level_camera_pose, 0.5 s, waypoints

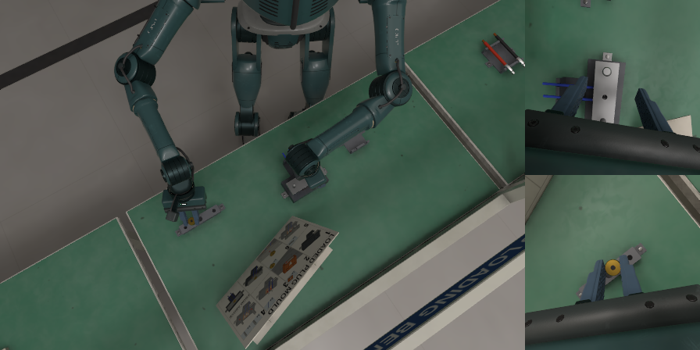R -196 1041 181, 4 90 -44, -100 0 -10, 21. L 165 1013 319, 31 94 14, 42 0 -91, 70. Base. Camera 1117, 1 96 29, 100 -1 0
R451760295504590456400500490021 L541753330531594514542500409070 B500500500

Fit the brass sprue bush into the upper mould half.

R478756306508590457402500482000 L559746332535594501506499400070
